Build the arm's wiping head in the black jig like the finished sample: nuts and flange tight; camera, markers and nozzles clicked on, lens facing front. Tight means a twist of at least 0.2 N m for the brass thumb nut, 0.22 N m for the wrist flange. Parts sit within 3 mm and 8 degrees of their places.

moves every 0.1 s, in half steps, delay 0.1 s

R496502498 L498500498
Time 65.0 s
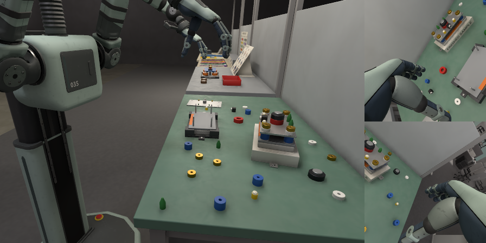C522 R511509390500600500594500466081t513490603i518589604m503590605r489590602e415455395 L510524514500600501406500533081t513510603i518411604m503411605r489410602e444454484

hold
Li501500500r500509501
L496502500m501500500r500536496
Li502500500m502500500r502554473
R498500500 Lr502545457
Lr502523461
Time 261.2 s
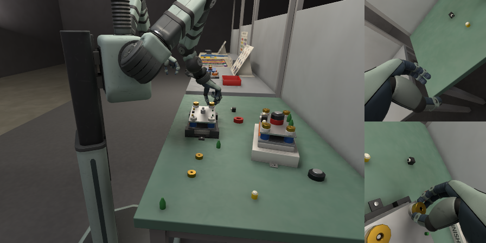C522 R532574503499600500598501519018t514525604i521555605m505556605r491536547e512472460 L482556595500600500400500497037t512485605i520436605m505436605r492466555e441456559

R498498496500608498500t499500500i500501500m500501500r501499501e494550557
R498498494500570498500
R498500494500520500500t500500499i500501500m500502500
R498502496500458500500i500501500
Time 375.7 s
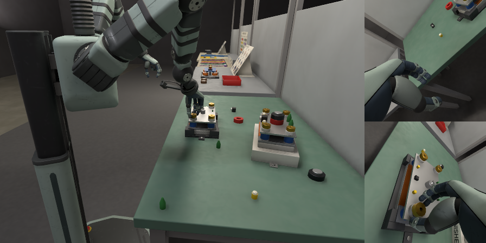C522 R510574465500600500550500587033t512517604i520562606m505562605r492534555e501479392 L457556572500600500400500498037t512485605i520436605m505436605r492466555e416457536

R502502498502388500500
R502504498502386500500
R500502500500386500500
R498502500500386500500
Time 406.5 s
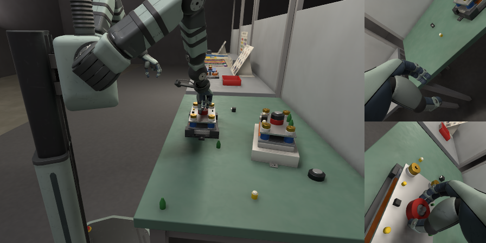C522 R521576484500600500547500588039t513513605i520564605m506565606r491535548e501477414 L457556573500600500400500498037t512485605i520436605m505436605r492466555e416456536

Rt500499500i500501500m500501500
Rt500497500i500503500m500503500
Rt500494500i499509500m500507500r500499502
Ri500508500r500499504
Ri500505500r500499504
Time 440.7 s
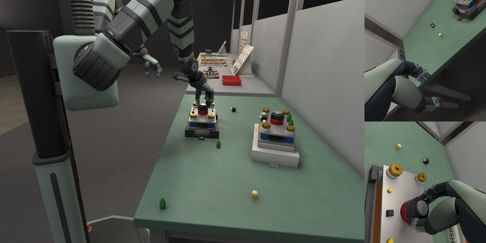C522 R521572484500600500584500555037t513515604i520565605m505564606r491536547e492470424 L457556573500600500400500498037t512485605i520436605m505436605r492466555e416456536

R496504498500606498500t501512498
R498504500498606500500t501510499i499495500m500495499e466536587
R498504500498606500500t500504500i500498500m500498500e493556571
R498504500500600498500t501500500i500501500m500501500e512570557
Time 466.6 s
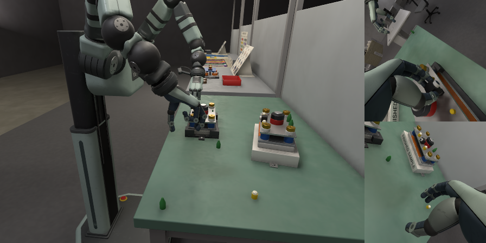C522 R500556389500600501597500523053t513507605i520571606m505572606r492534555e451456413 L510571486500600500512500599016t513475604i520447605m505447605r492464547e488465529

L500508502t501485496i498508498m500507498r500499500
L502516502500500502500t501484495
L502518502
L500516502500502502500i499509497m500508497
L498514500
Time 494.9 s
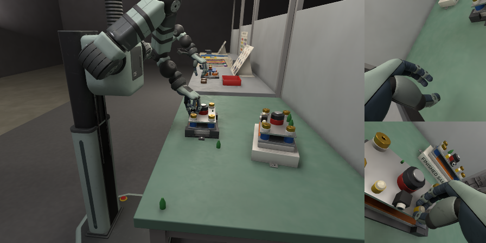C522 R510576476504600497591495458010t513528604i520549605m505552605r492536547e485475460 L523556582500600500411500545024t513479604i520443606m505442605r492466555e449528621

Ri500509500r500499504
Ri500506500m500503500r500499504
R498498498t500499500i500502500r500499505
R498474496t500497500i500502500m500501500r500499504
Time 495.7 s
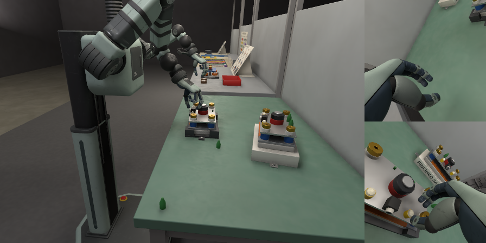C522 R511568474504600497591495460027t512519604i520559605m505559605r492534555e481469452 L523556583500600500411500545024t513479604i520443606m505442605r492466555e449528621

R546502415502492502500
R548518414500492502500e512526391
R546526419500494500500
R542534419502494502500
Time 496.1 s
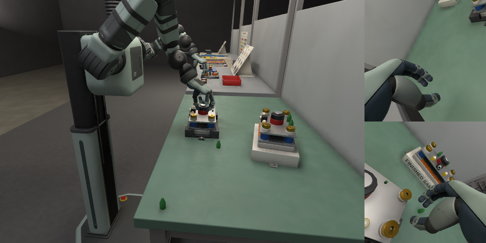C522 R520566457502600499593497465028t512519604i520559605m505559605r492534555e482469429 L523556582500600500411500545024t513479604i520443606m505442605r492466555e449528621

R541538421502494502500
R535546429502492500500
R530554444500492500500
R518552465500494502500
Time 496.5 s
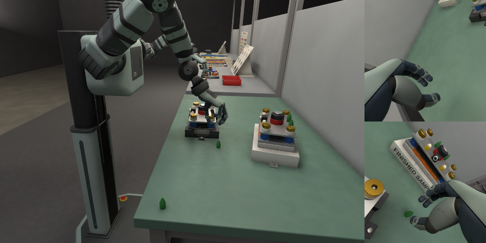C522 R529574441501600500595499469028t512519604i520559605m505559605r492534555e482479410 L523556582500600500411500545024t513479604i520443606m505442605r492466555e449528621

R507542483500494502500
R500524494
hold
hold
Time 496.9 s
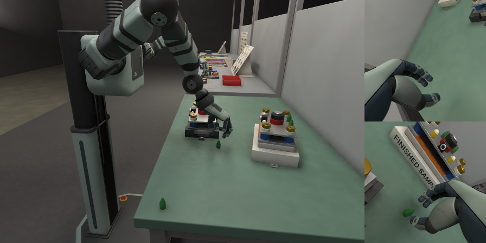C522 R531583436500600500596500473028t512519604i520559605m505559605r492534555e483485404 L523556582500600500411500545024t513479604i520443606m505442605r492466555e449528621

hold
hold
R502514498
R502526498
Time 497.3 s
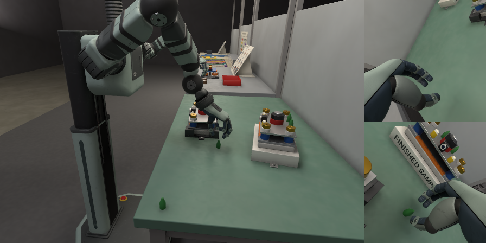C522 R531583436500600500596500473028t512519604i520559605m505559605r492534555e483485404 L523556582500600500411500545024t513479604i520443606m505442605r492466555e449528621

R500536498
R500536498t500501500i500499500m500498500
R498532498t500505500i500496500m500495500e512524495
R498522498t500508500i500492500m500491500
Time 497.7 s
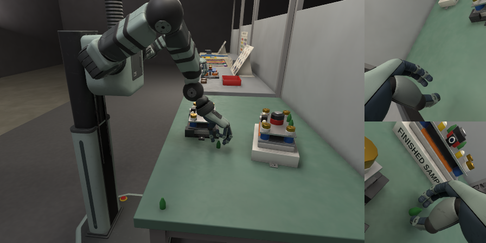C522 R532590436500600500596500473027t512519604i520559605m505558605r492534555e486489405 L523556582500600500411500545024t513479604i520443606m505442605r492466555e449528621

R498512498t500510500i500490500m500495500
Rt500503500i500496500m500495499
Rt500503500i500496500m500496500
Rt501500500i499500500m500499500
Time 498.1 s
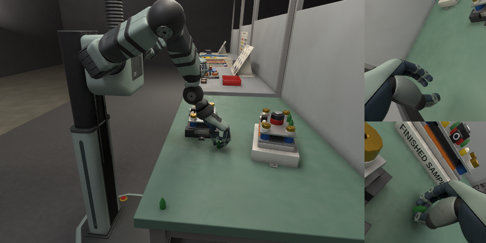C522 R532592436500600500596500473012t512527604i520551605m505551605r492534555e488492405 L523556582500600500411500545024t513479604i520443606m505442605r492466555e449528621

Rt501504499i499498499m500498499
Rt501508498i499497499m500498498r500500497
Rt500507498m500497498
Rt500507498i500496499m500497499
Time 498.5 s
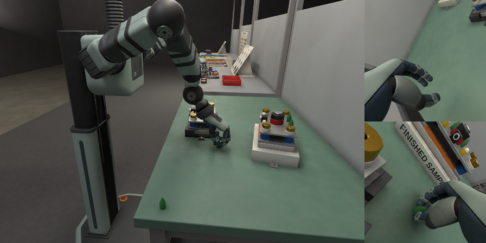C522 R532592436500600500596500473009t513528604i520550605m505550605r492534554e488492405 L523556582500600500411500545024t513479604i520443606m505442605r492466555e449528621

R500498500m500496499r500500498
R505474508r500500498
R512448523500502500500t500507498i499496499r500500498
R524444550500504500500m500496498r500500498
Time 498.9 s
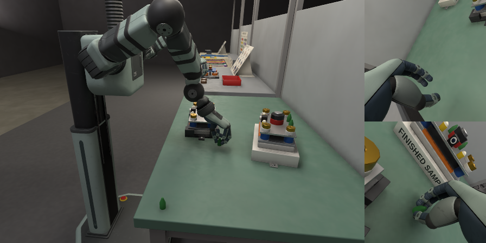C522 R533588437500600500596500473008t513529604i520549605m505550605r492534551e487491405 L523556582500600500411500545024t513479604i520443606m505442605r492466555e449528621

R537454574500506500500m500495498r500500498
R542464589500506500500t501508498i499496499r500501498
R539468596500506500500r500501498
R523470597500506500500
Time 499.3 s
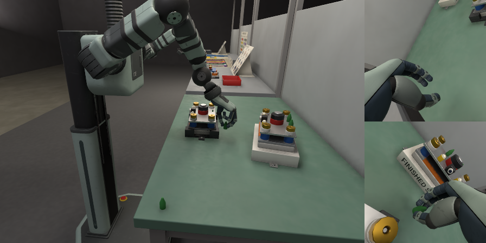C522 R541578453500600500595500469008t512529604i520549605m505550605r492534549e490484419 L523556582500600500411500545024t513479604i520443606m505442605r492466555e449528621

R503470598500506500500t501509497r500501499e510494589
R481470598500506498500
R465472597500506498500
R456476589500506500500i499495498r500501499
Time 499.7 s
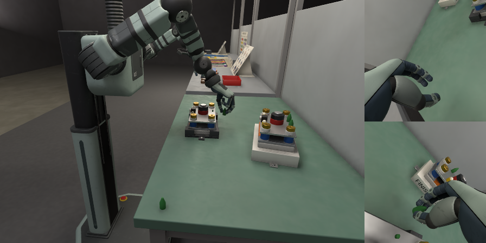C522 R541572474500600500593500464008t512529604i520549605m505550605r492536547e493482438 L523556582500600500411500545024t513479604i520443606m505442605r492466555e449528621

R455484579500508500500t501509497
R466498559500506500500
R477510538500506500500
R487512515
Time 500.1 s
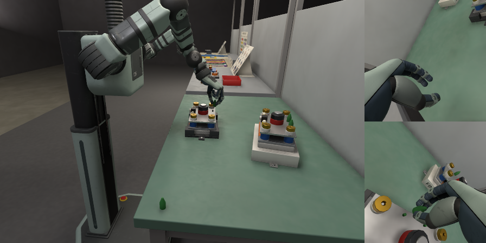C522 R533569489500600500592500460008t512529604i520548605m505550605r492536547e491480454 L523556583501600500411500545024t513479604i520443606m505442605r492466555e449528621

R494506502
R498502498
hold
Rt501512496i499495498m499493497
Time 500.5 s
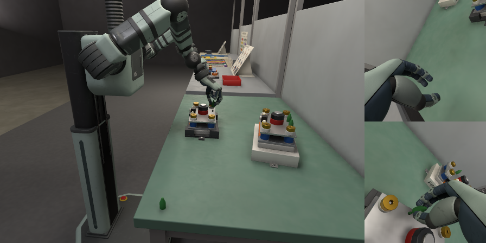C522 R533570491500600500591500459008t512529604i520548605m505550605r492536547e491481457 L523556582500600500411500545024t513479604i520443606m505442605r492466555e449528621

R496508500502500498500t502517494i499492497m499491496
R494514498504500496500
R496516498t502518493i498492497m500491496
R498514498i498492497
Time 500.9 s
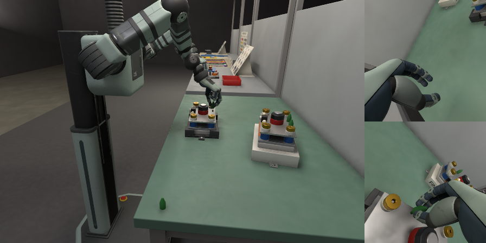C522 R532572491502600501591499459006t513530604i520548605m505550605r492536547e491482457 L523556582500600500411500545024t513479604i520443606m505442605r492466555e449528621

R498514498502500500500
R498512498
R498508496
hold
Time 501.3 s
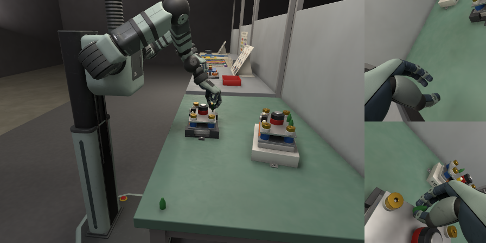C522 R532574491502600502591499459006t513530604i520548605m505550605r492536547e492483457 L523556582501600500411500545024t513479604i520443606m505442605r492466555e449528621

hold
hold
R498502498t501514495i498493498m499492496
R498494498t500513496
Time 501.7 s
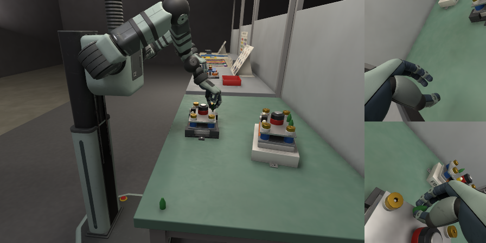C522 R532574491502600502591499459006t513530604i520548605m505550605r492536547e492483457 L523556582500600500411500545024t513479604i520443606m505442605r492466555e449528621

R498486498t500511496i499494498m500493497
R496482498
R496488498t501511496i499495498
hold
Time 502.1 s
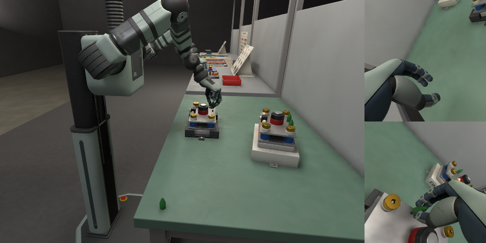C522 R532571491502600502591499459007t512529604i520547605m505550605r492536547e491482456 L523556582500600500411500545024t513479604i520443606m505442605r492466555e449528621

Rt501510497i499496499
hold
Rt501512496i499495498
R498506496500500498500t502517494i498493497m499490496
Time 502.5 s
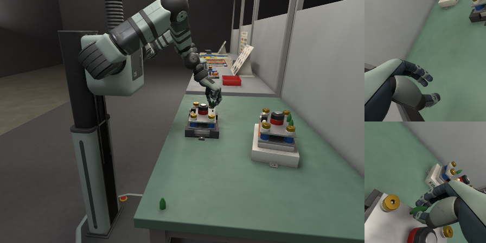C522 R532571491502600502591499459007t512529604i520548605m505550605r492536547e491481456 L523556582500600500411500545024t513479604i520443606m505442605r492466555e449528621

R498510496498500496500t502518493i498492497m499490495
R498514498m499489495
R498514498t502518493
R498514498
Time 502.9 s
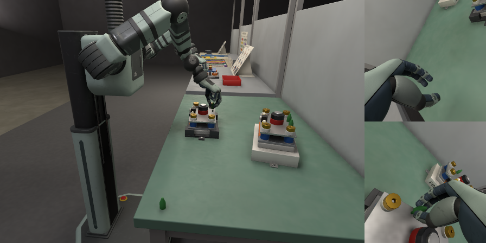C522 R532573491503600501591497459006t512530604i520547605m504549605r492536547e491482457 L523556582500600500411500545024t513479604i520443606m505442605r492466555e449528621

R498514498
hold
hold
hold
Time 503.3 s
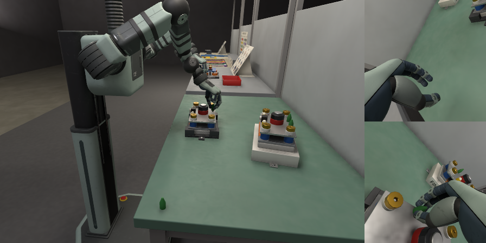C522 R533574491503600501591497459006t512530604i520547605m504549605r492536547e492483458 L523556582500600500411500545024t513479604i520443606m505442605r492466555e449528621

R496510498
R496514498
R496516498
R498516500
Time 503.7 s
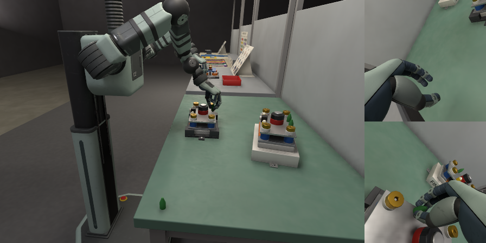C522 R532575491504600501591497459006t512530604i520547605m504549605r492536547e492484458 L523556582501600500411500545024t513479604i520443606m505442605r492466555e449528621

R498516500
R498514498
R498512498
hold
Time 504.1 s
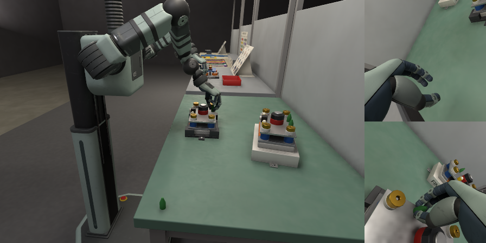C522 R533576491504600501591497459005t512530604i520547605m504549605r492536547e492485458 L523556582500600500411500545024t513479604i520443606m505442605r492466555e449528621

hold
R498504498
R498498498
R498496498
Re502500496
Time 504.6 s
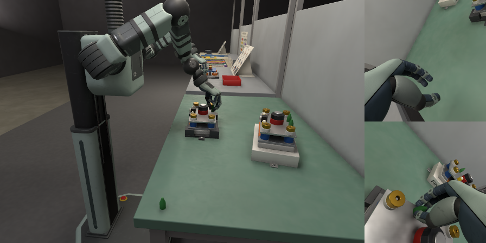C522 R533576491503600501591498459006t512530604i520547605m504549605r492536547e492484458 L524556582500600500411500545024t513479604i520443606m505442605r492466555e449528621

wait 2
R498500498t501513495i499493497m501492496
Rt500505499i500498499m500497499
Rt500499500i500501500m499500500
R496502500m499501500
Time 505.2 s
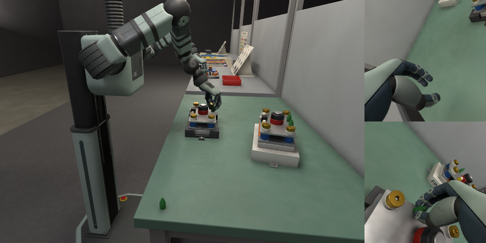C522 R533575491503600501591497459008t512528604i521548605m504550606r492536547e493485458 L523556582500600500411500545024t513479604i520443606m505442605r492466555e449528621

Ri499501500
Rt500499500i500501500m500501500
R498502498t500497500i500503500m500503500
Rt500493500i500509500m501507500r500499502
Ri500509500m501508499r500498505
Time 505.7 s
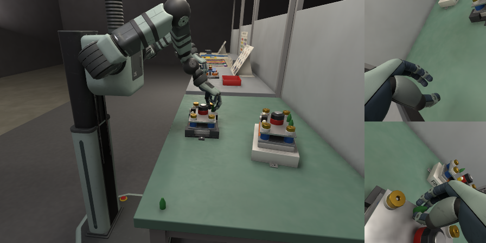C522 R532576491503600501591497459013t512526604i520550605m503553606r492536547e492485458 L523556582500600500411500545024t513479604i520443606m505442605r492466555e449528621

Ri500506500m502504499r500498506
R498496496t501499500i500501500m501500500r500498505
R497468490500498500500t501497500i500502500m501501500r500499504
R494440476500496500500r500500503
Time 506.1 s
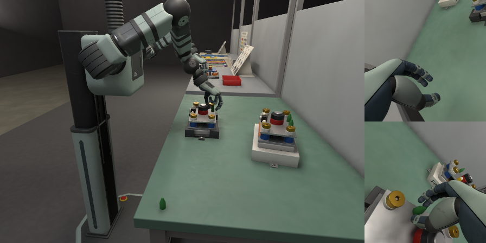C522 R532575491503600501591498459024t512521604i520558605m505558605r492534553e492485458 L523556582500600500411500545024t513479604i520443606m505442605r492466555e449528621

R490446443500490500500m500502500
R487472407500484500500
R488492387500482502500e489482374
R488500383500482502500
